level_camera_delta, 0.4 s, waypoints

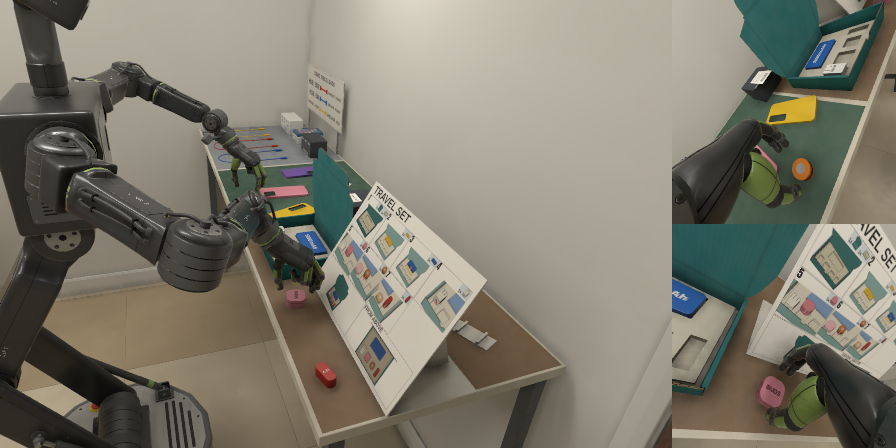R -57 628 882, -1 100 -1, 100 1 6, 56, tips 15 11 125, 24 83 126, 6 83 125, -10 40 66, -21 39 59. L -254 608 1397, 0 100 0, -98 0 21, 56, tips 15 -11 124, 24 -82 126, 6 -82 125, -10 -40 66, -21 -39 59. Base. Camera 680, 3 47 88, 100 -6 0

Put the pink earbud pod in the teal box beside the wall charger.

R500527501500500500499i500500500m500499500r500500500l500501500 L500500500500500500501t500500500i500500500m500500500r500500500l500500500 B500500500
